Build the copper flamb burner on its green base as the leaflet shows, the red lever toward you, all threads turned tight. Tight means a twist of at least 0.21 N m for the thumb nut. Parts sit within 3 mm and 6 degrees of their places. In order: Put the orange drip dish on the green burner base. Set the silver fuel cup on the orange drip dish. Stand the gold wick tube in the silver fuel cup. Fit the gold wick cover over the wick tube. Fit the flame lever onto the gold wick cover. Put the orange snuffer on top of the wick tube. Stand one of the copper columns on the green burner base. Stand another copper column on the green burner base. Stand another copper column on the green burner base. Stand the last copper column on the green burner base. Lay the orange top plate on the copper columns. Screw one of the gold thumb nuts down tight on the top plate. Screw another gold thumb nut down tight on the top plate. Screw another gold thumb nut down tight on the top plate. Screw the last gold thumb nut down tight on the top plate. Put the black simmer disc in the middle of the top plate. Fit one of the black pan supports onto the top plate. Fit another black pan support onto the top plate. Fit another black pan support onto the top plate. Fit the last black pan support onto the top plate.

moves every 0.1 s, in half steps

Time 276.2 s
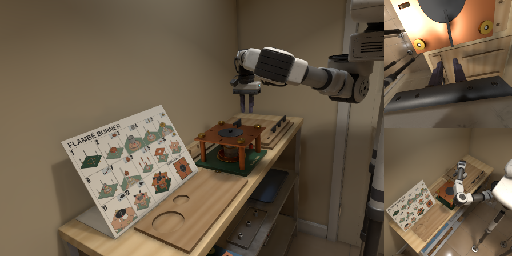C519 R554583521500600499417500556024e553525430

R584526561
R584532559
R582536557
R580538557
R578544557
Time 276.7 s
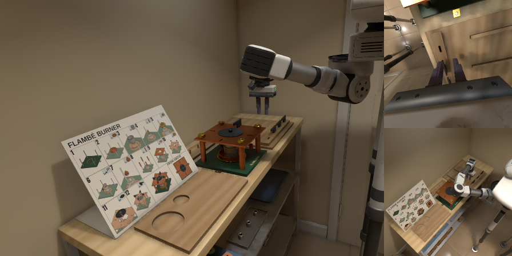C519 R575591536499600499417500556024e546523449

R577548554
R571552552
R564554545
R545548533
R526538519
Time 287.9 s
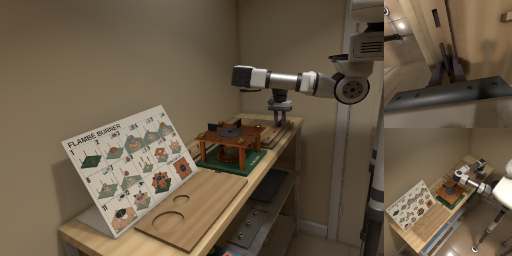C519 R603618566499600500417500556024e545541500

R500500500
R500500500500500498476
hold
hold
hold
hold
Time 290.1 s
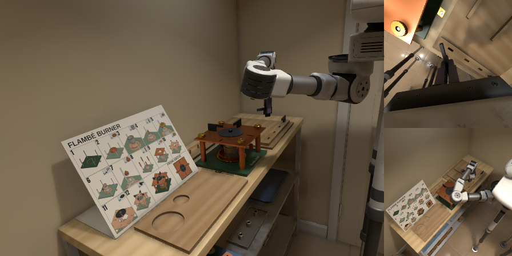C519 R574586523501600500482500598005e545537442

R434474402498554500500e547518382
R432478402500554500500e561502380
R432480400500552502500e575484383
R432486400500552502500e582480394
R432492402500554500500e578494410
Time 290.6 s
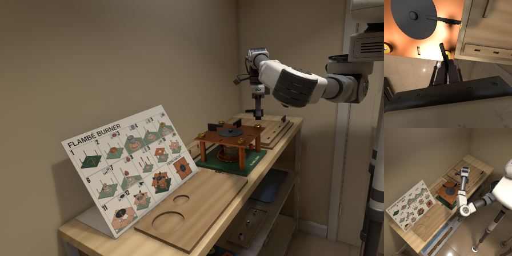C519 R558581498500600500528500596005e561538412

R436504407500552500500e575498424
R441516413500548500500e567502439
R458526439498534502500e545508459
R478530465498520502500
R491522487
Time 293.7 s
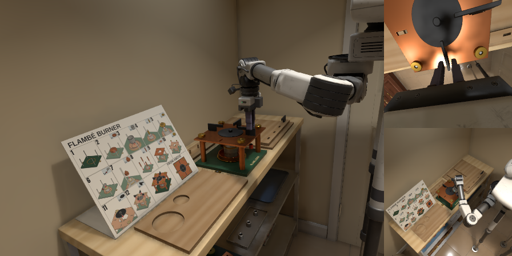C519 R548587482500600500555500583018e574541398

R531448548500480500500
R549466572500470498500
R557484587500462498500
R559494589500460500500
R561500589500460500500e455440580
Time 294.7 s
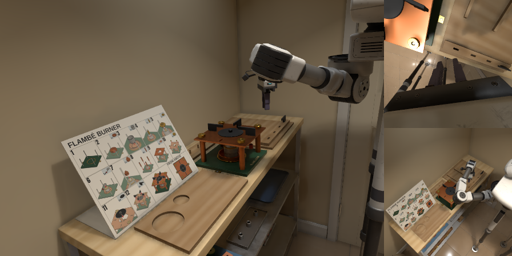C519 R573581520500600499501501600024e551522436

R561518589500460500500e458510624
R561520591500462498500e475496622
R559520591502462500500e483500623
R559522589502460500500e489514625
R561524589502460500500e497510622
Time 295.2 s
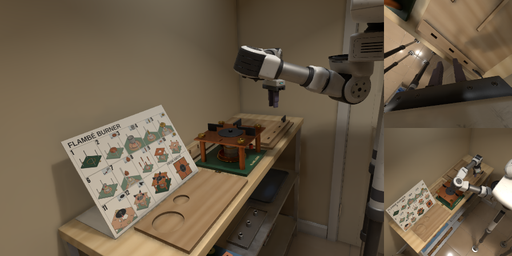C519 R589586545499600499464501593024e544524468

R561528589500460500500
R559528589500460500500
R559530589502460500500
R559534589502460500500
R559538589502462500500
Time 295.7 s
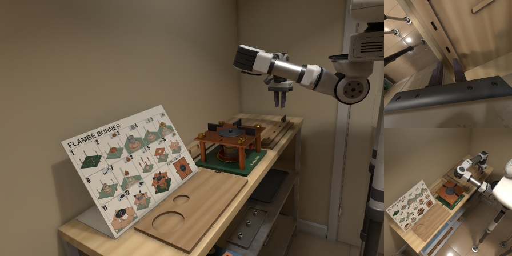C519 R604594568499600499434500575024e550523499

R555544584502464498500
R550548576502466498500
R536546554502476500500
R521540532500486500500
R507524513
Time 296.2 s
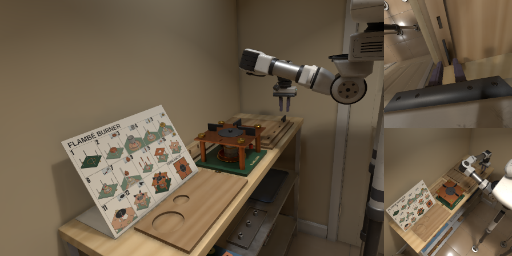C519 R615605585500600499418500557024e558528518

R502508504502498500500
hold
hold
R498510498
R496522496
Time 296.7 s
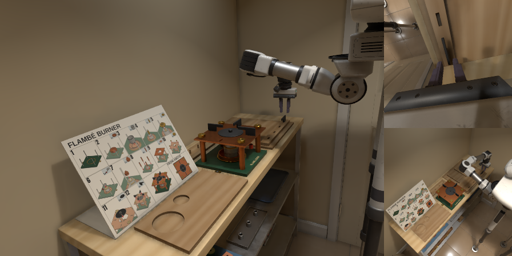C519 R615607585499600500417500556024e558529519

R496536496
R498542500
R500540500498498500500
R500532500
R502524500
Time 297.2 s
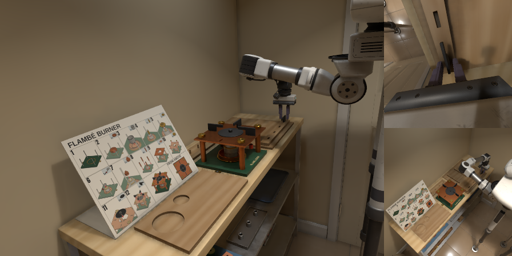C519 R615616585499600499417500556024e558533520

R502516500
hold
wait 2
R498500500500500500476
hold
R500500500
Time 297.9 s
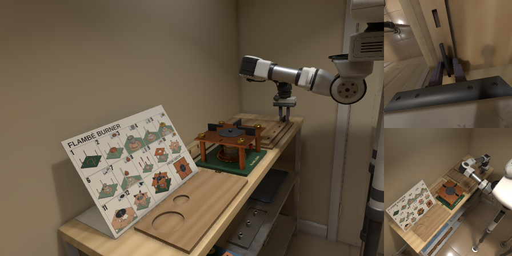C519 R615618585500600499417500556024e558534520

hold
hold
hold
hold
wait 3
R500478500
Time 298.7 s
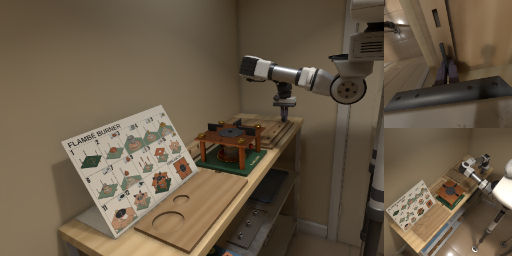C519 R615618585500600499417500556005e558534521

R496452496500498500500
R482428480500484500500
R464418458500466500500
R442420437500448500500e457472411
R430430424500438498500e453486394
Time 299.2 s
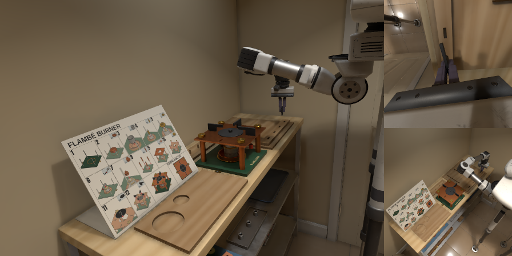C519 R609601577499600500407500537005e553525509

R422444417498430498500e454492382
R421452413498428500500e461498379
R419458411498426502500e471494376
R417462409498424500500e482490369
R415466408498422500500e486506368
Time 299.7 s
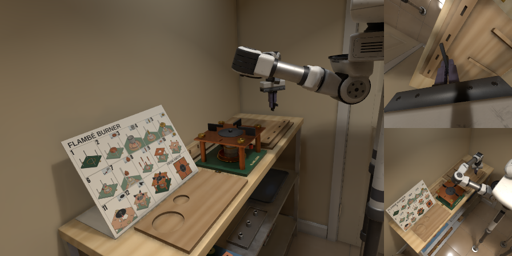C519 R588589555500600500403500475005e544524477

R416468406500422500500e496510367
R415472408500422500500e510500368
R415474408498422500500
R416476406498424500500
R414478406498424500500
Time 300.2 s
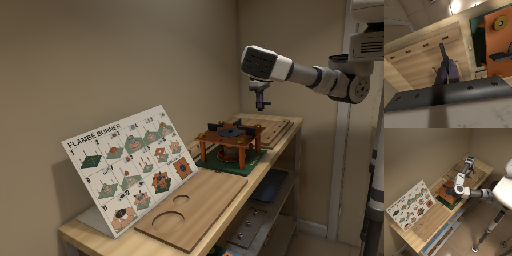C519 R567582531501600500441500419005e548523444

R414480406500422500500
R414482406498422502500e549496403
R416486406498422500500e539524414
R414490406498422500500e538526424
R412494406500422500500
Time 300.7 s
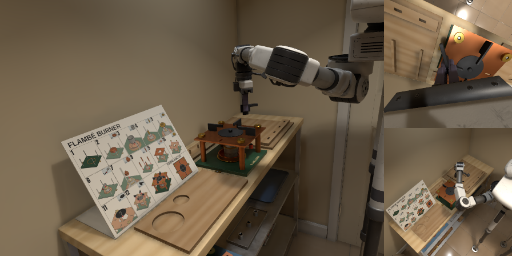C519 R546578507501600500506500400005e559525419

R414496406498422502500
R416502406498422502500
R415510408498422500500
R417524413500426500500
R426534422500434502500
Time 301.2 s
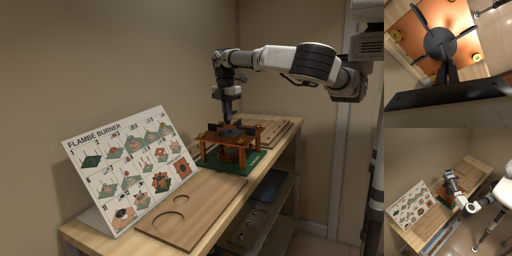C519 R524580483501600500568499427005e570524407

R450542444500454502500e510518483
R473540471500476500500e501522490
R491526491500492500500e496518496
R498510498e498504500
hold
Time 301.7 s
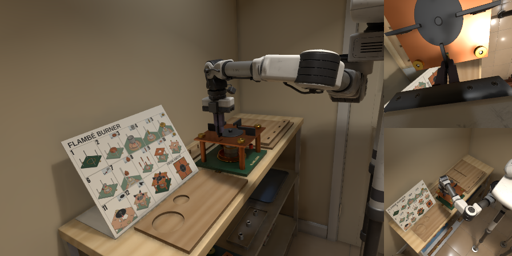C519 R517587475501600500583499444005e571527404

hold
hold
hold
R500504502
R502510502
R502518502
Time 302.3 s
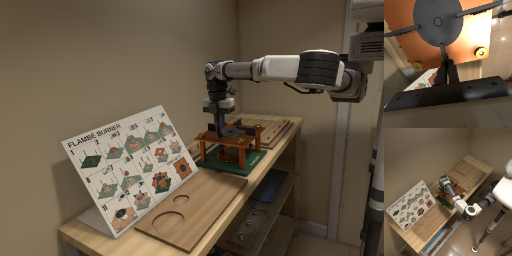C519 R517588476501600500583499444005e571527404

R500524502
R500526500
R500522500
R500514500
R500508500
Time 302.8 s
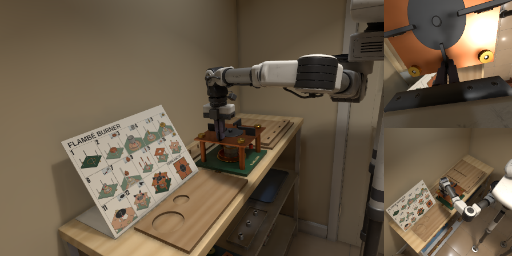C519 R517594476501600500583499444005e570530404

R500504500
hold
hold
R500500500500500500513
hold
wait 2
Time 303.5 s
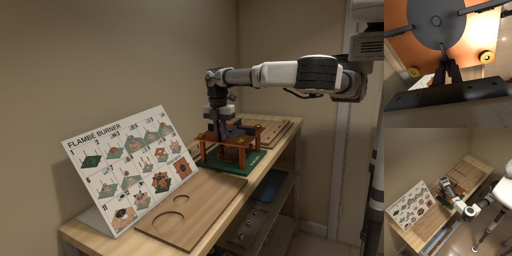C519 R517594476501600500583499444019e570530404

hold
hold
R500476500
R502452498500500500540
R511426493498500500540
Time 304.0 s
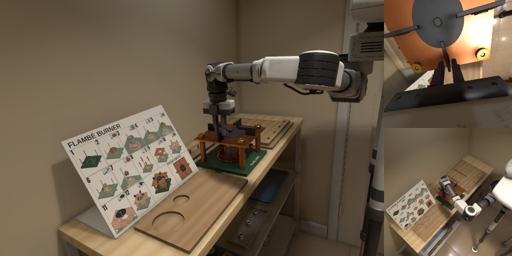C519 R518588476501600500583499444018e571528404

R524416484498500500540
R543412470500500500540
R561418458500500500531
R574428452500500500500e575478458
R574442452
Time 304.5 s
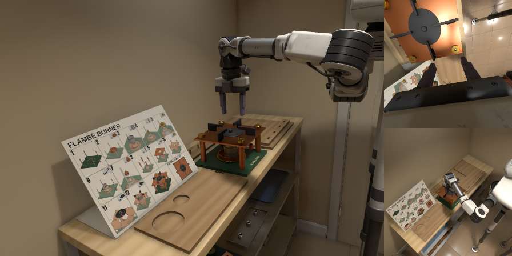C519 R531567467500600499583500444060e584518398

R558472462
R537496474
R517506488
R506504497
hold
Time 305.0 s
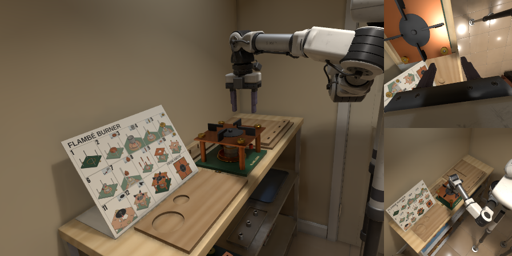C519 R538566462500600499583499444060e593518393

hold
hold
hold
hold
hold
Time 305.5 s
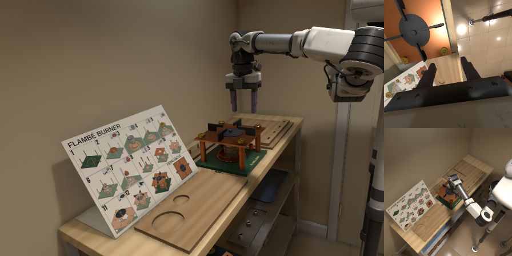C519 R538566462500600499583499444060e593518393

hold
hold
hold
hold
hold
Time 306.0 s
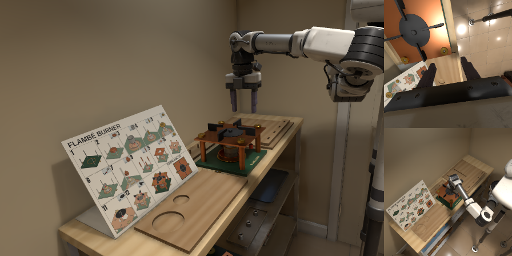C519 R538566462500600499583499444060e593518393

done
